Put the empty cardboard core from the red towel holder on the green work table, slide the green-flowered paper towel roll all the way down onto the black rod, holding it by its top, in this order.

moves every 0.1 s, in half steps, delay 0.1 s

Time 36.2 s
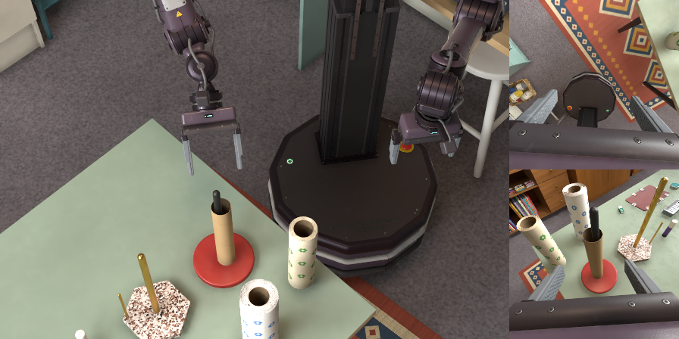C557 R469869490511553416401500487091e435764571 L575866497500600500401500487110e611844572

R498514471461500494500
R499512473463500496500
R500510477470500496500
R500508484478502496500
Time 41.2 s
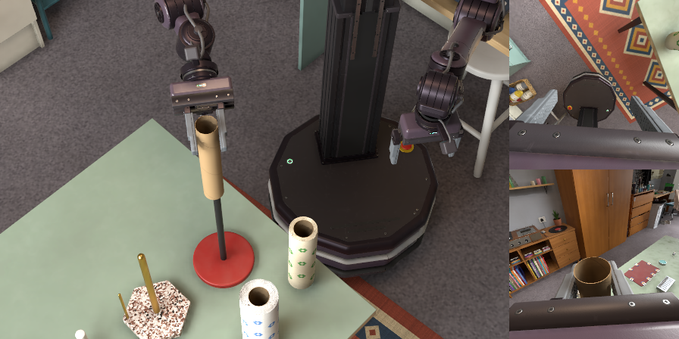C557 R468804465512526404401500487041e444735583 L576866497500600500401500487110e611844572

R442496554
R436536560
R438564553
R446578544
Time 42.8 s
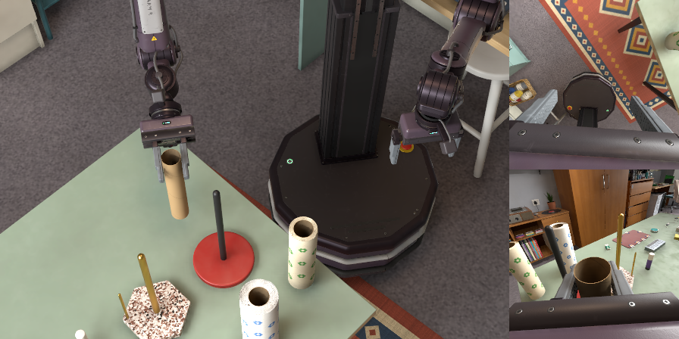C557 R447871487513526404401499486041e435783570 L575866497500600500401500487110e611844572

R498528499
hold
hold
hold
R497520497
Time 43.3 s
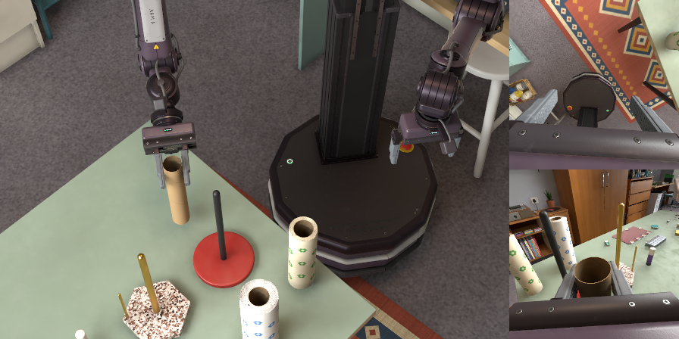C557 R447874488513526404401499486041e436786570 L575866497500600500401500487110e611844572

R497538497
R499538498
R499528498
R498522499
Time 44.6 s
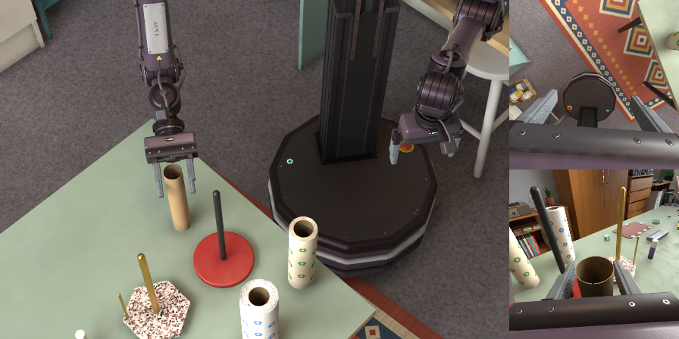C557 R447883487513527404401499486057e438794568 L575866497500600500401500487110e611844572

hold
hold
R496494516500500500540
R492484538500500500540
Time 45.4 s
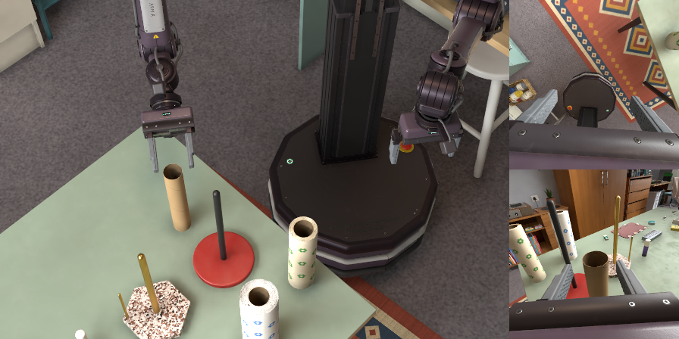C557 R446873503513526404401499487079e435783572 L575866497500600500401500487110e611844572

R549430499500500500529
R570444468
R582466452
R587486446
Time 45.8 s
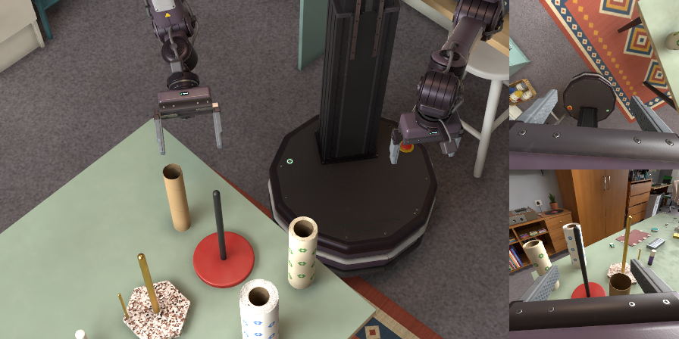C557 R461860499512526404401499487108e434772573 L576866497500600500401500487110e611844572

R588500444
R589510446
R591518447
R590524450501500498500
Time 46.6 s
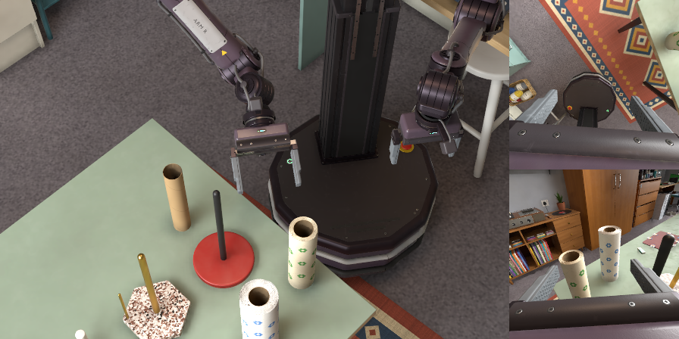C557 R501868477512526404401500487108e441800563 L575866497500600500401500487110e611844572

R560530469
R538524479
R516514489
R503506497
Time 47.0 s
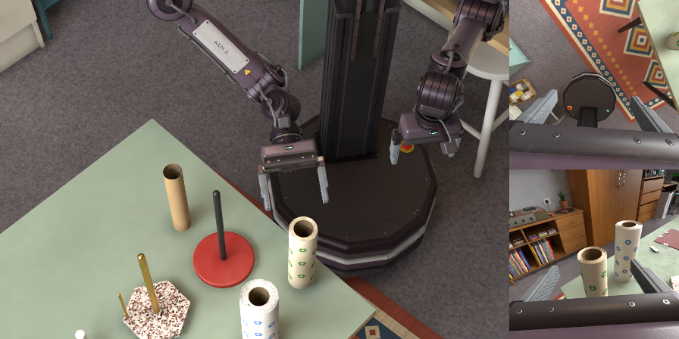C557 R511872472512526404401500487108e446809559 L576866497500600500401500487110e611844572

hold
hold
R501512475
R503522451
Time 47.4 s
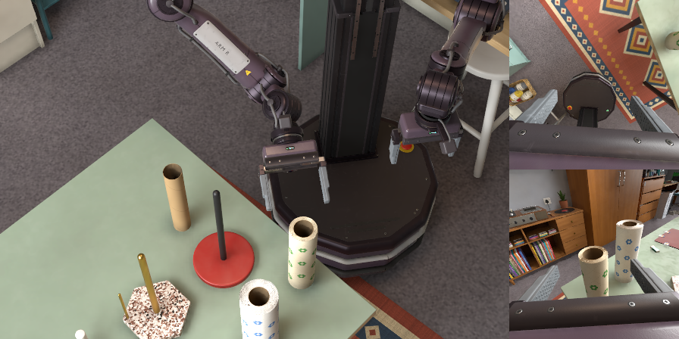C557 R511873471512526404401500487108e447810559 L575866497500600500401500487110e611844572

R505528438
R507530436
R505526443500500500500
R503522453500500500460e521514478
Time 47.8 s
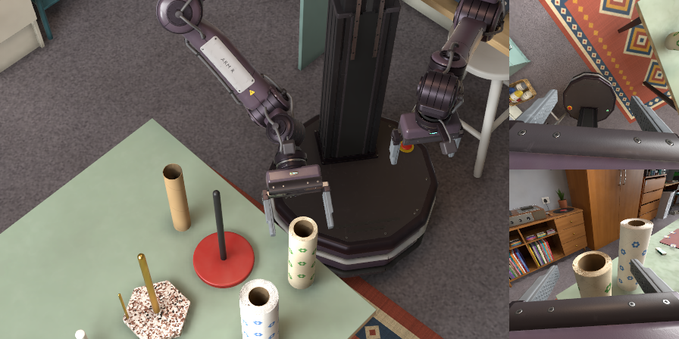C557 R512879458512526404401500487108e453815554 L575866497500600500401500487110e611844572

R502516462500500500460
R500514471500500500460
R500510484
R498506492502500499460
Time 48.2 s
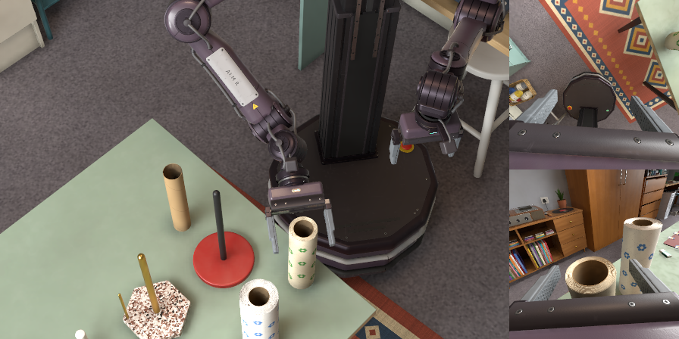C557 R513881452512525404401500487090e456817551 L575866497500600500401500487110e611844572

R499504496502500499460
R498502499500500500500
hold
hold
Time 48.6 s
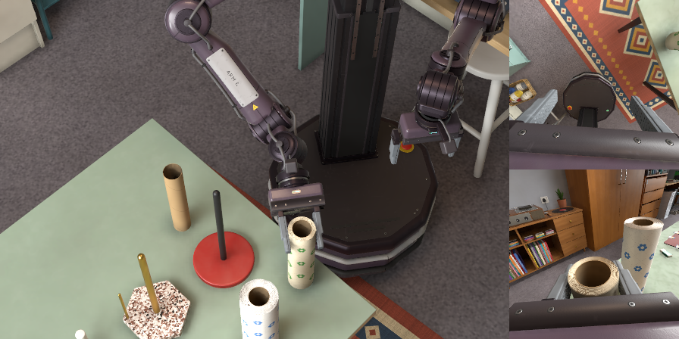C557 R513881452513526404401500487053e456817551 L575866497500600500401500487110e611844572

hold
hold
R499480496
R497454497
R495428497500502500500
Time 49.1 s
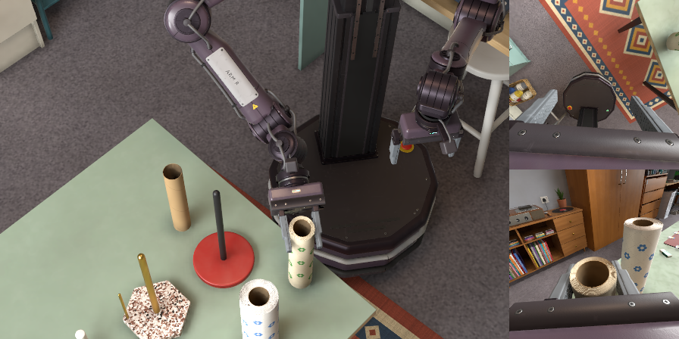C557 R513878452512526404401500487051e453814552 L575866497500600500401500487110e611844572

R492412500500504500500
R485402500500508500500e467448507
R477398500500514500500e471448506
R471398502500518500500
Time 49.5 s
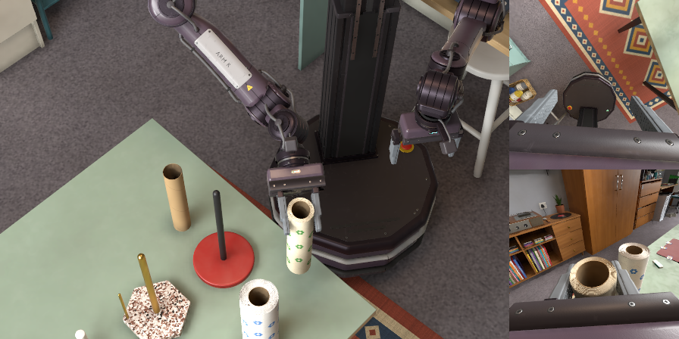C557 R510854452506526404400500494051e446803554 L575866497500600500401500487110e611843572

R466402503500522500500
R460402505500526500500
R456400506500526500500
R456402506499526498500
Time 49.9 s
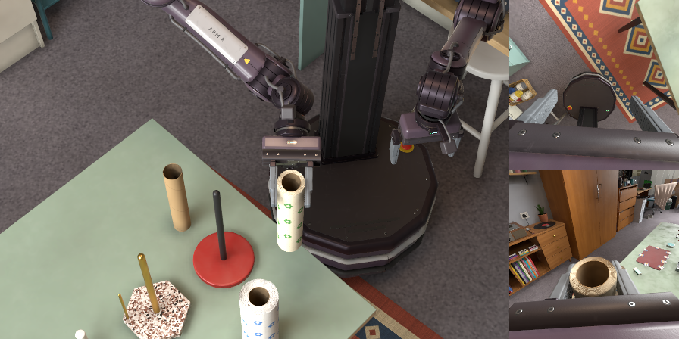C557 R503834454491526404400500510051e441794557 L575866497500600500401500487110e611843572

R456404506499528498500
R452408505500528500500
R448412506500526500500
R446432507500522500500e491498519
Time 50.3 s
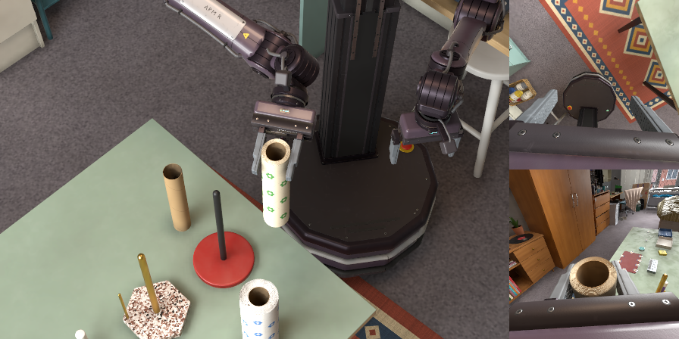C557 R494813457471526408405500530051e439789559 L575866497500600500401500487110e611843572

R440454509500520500500e496516524
R436464510500518500500e498518523
R425468513500518500500e496516528
R411482517500518500500
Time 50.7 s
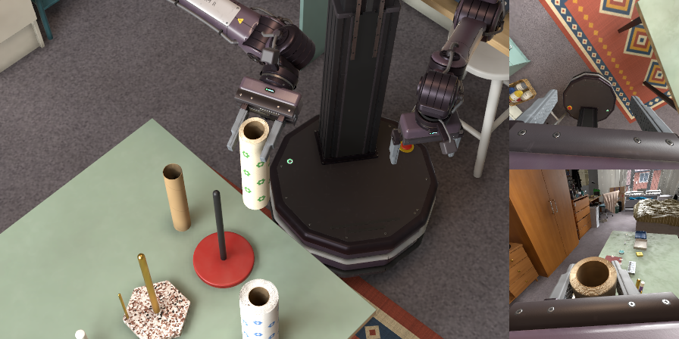C557 R482803460458526413410500544051e439796565 L575866497500600500401500487110e611844572

R411496517498516501500
R429502512498512499500
R454502505498508501500
R477500498
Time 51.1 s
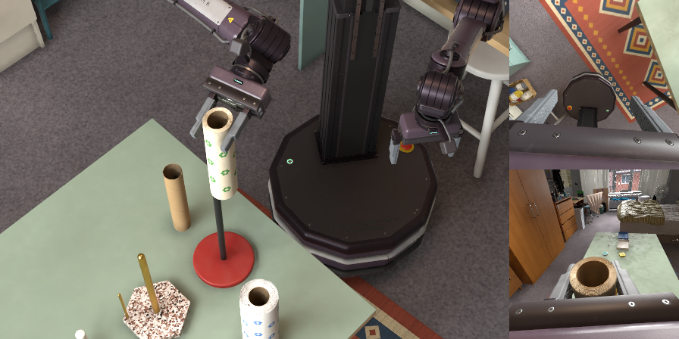C557 R467803465449526418415500553051e441805573 L575866497500600500401500487110e611844572

hold
hold
R493502498
hold
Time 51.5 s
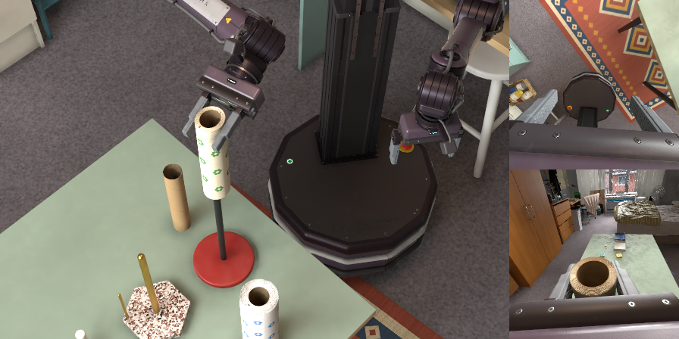C557 R465802465448525418416500554051e440804573 L575866497500600500401500487110e611844572

hold
hold
hold
R494500493
R492500492
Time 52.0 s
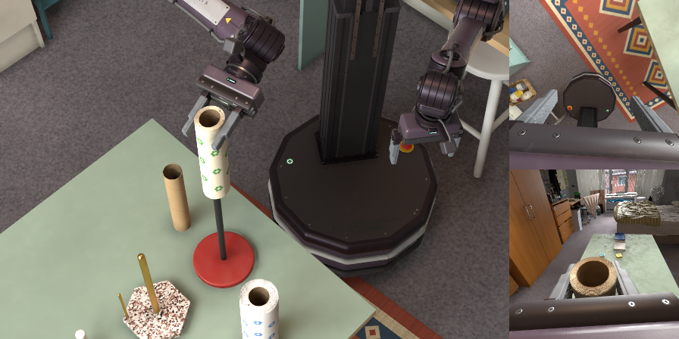C557 R465802465448525418416500554051e441804573 L575866497500600500401500487110e611844572

hold
hold
hold
R496522499
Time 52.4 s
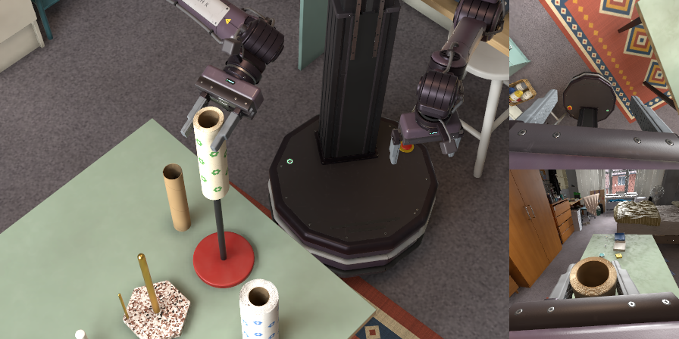C557 R465802464448525418416500554051e441805574 L575866497500600500401500487110e611844572

R494544502
R494556500
R493564498
R491570496
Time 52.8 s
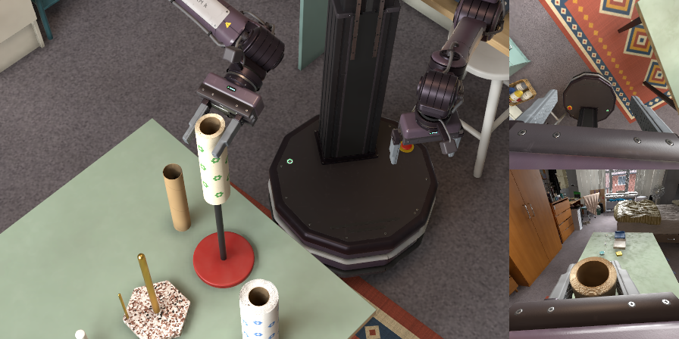C557 R465811465448525418416500553051e438795571 L575866497500600500401500487110e611844572

R493576496
R495582497
R495596497502500499500
R495608495
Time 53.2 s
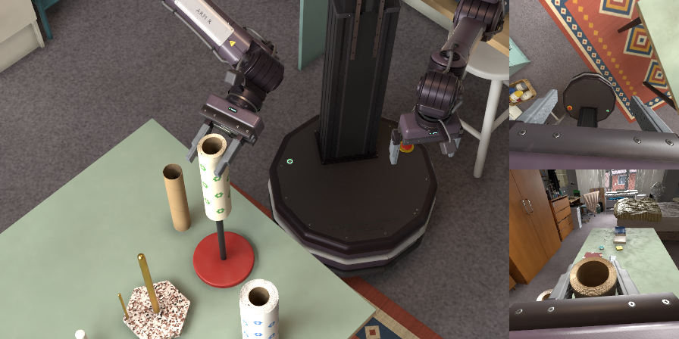C557 R465828465448525418416500554051e441803569 L575866497500600500401500487110e611844572

R495612497
R497614497
R497614497
R498610499e532548503
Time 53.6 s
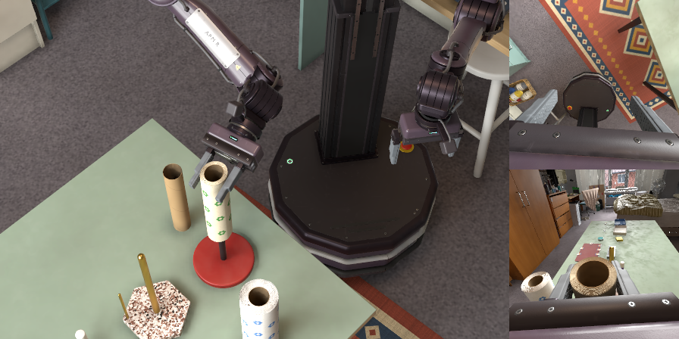C557 R464853465448526419416500554051e448816571 L575866497500600500401500487110e611844572

R499602498e531542500
R499586498e531536500
R499562498
R498540499
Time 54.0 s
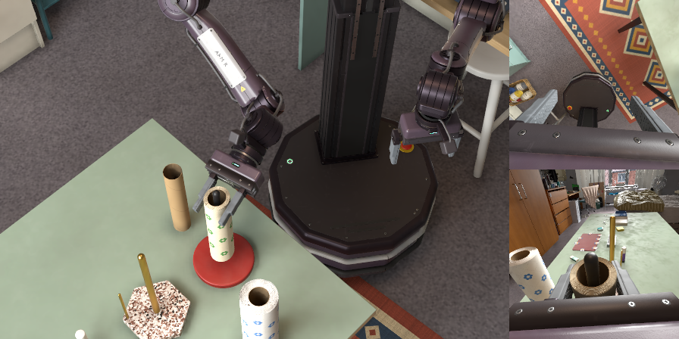C557 R465873465448526419416500554051e454824571 L575866497500600500401500487110e611843572

R498530499
R498522499
R497512497
R499506496
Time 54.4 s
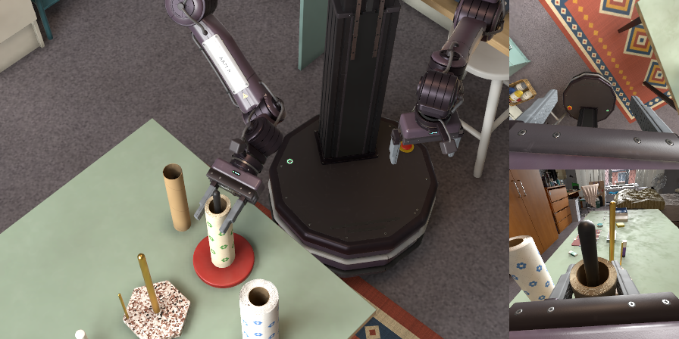C557 R464878465448526419416500554051e456825571 L575866497500600500401500487110e611844572

hold
hold
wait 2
R498506499
R500506500
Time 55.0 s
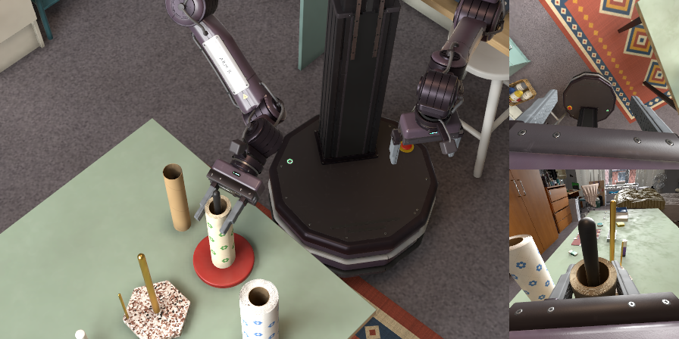C557 R465878465448526419416500554051e456826571 L575866497500600500401500487110e611844572

hold
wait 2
R497506497500500500523
hold
hold
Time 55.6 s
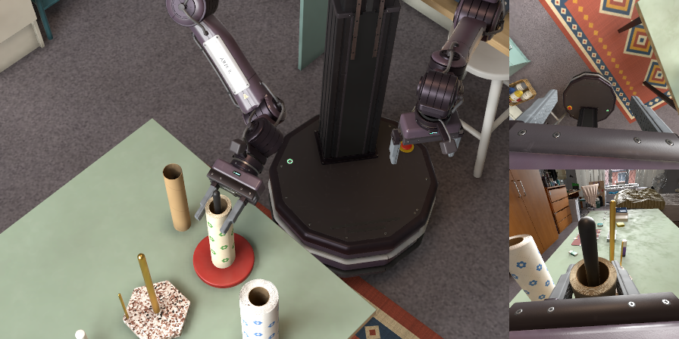C557 R465878465448525419416500554051e456826571 L575866497500600500401500487110e611843572

hold
hold
hold
hold
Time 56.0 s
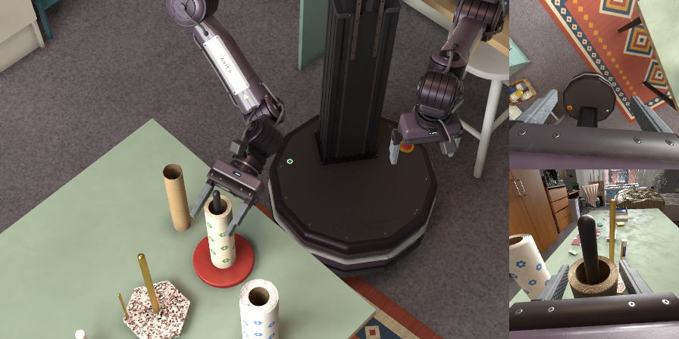C557 R465878465448526419416500554074e456826571 L575866497500600500401500487110e611844572

hold
R508496512500500500536
R518488528
R523482539
R528478546
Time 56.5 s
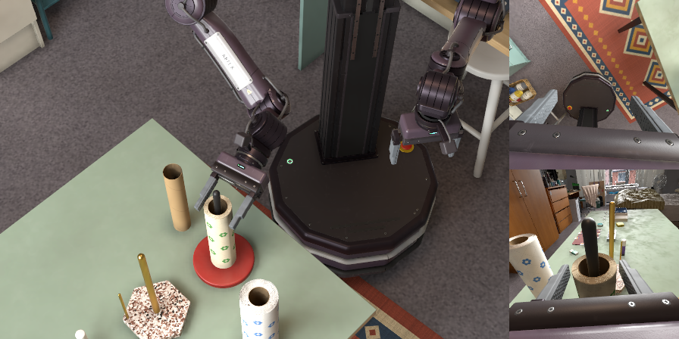C557 R469875471448526418416500554074e455825573 L575866497500600500401500487110e611844572

R537474556e511516545
R541470563e523530568
R539468566e531530572
R535470559e532524568
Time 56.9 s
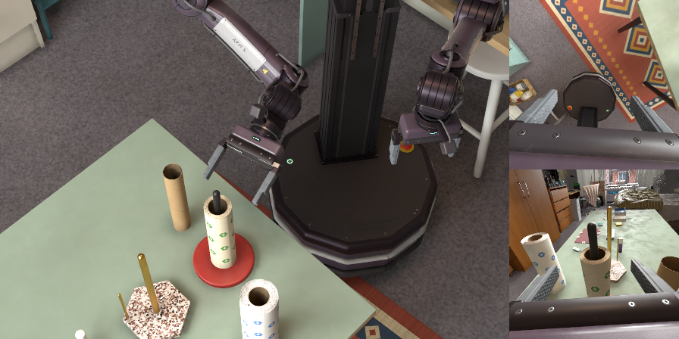C557 R478868485448526418415500553110e459829585 L576866497500600500401500487110e611844572

R525478543e531520560
R513488525e528516546
R507496510e518510526
Re509506510
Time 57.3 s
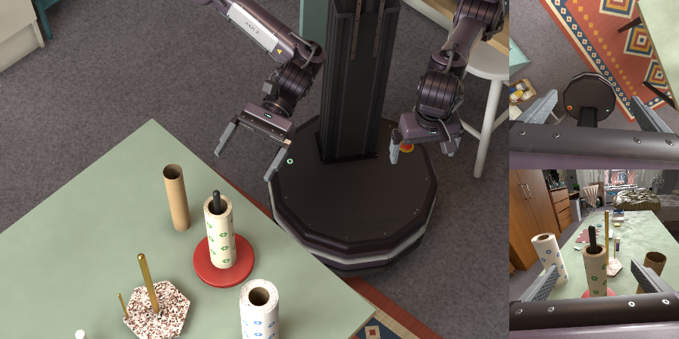C557 R482864492448526419416500554110e463832594 L575866497500600500401500487110e611844572

hold
hold
hold
hold
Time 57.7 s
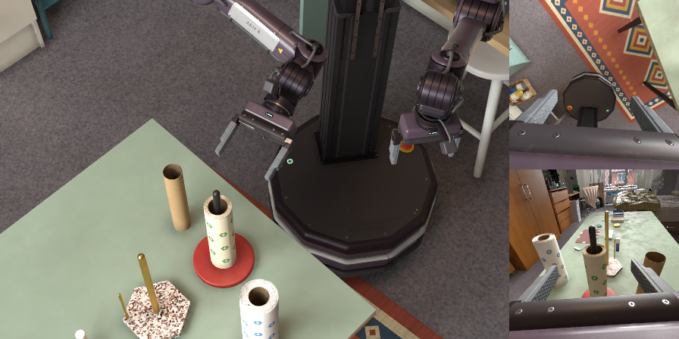C557 R482864492448525419416500554110e463832594 L575866497500600500401500487110e611844572

R497504497
hold
hold
hold
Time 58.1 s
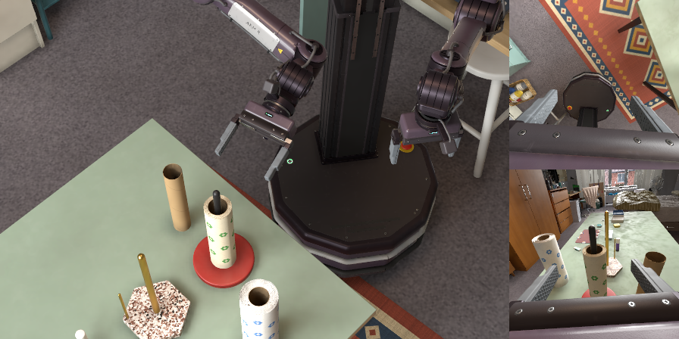C557 R482864492448525419416500554110e463832594 L575866497500600500401500487110e611844572

done
